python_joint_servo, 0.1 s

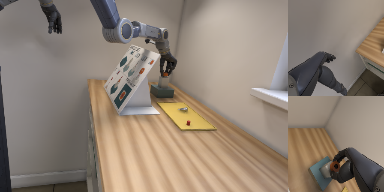R joints 16 43 -6 44 0 -50 9, 673 -339 971, 0 1 -100, 95 -31 -1, 29, tips 15 25 124, 24 68 125, 6 69 125, -10 40 61, -21 39 55. L joints 62 43 -92 131 11 -109 70, 387 200 1131, 0 -1 -100, -91 -42 0, 96, tips 15 12 123, 21 -106 124, 4 -106 125, -13 -107 122, -28 -104 102. Torso joints 788. Base. Camera -421 -699 1184, 88 38 -30, 43 -90 12
right.servo_j([0.273, 0.753, -0.111, 0.768, -0.005, -0.879, 0.152])
right.gripper.move(0.029)
right.move_thumb(0.015, 0.025, 0.124)
right.move_index(0.024, 0.068, 0.125)
right.move_middle(0.006, 0.069, 0.125)
right.move_ring(-0.010, 0.040, 0.061)
right.move_little(-0.021, 0.039, 0.055)
left.servo_j([1.077, 0.757, -1.614, 2.292, 0.197, -1.898, 1.218])
left.gripper.move(0.096)
left.move_thumb(0.015, 0.012, 0.123)
left.move_index(0.021, -0.106, 0.124)
left.move_middle(0.004, -0.106, 0.125)
left.move_ring(-0.013, -0.107, 0.122)
left.move_little(-0.028, -0.104, 0.102)
torso.move(0.788)
base.move(0.000, 0.000, 0.000)

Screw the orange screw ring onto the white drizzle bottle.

right.servo_j([0.175, 0.789, -0.099, 0.704, -0.342, -0.969, 0.721])
right.gripper.move(0.014)
right.move_thumb(0.016, 0.036, 0.121)
right.move_index(0.023, 0.062, 0.123)
right.move_middle(0.006, 0.065, 0.123)
right.move_ring(-0.010, 0.040, 0.060)
right.move_little(-0.020, 0.040, 0.054)
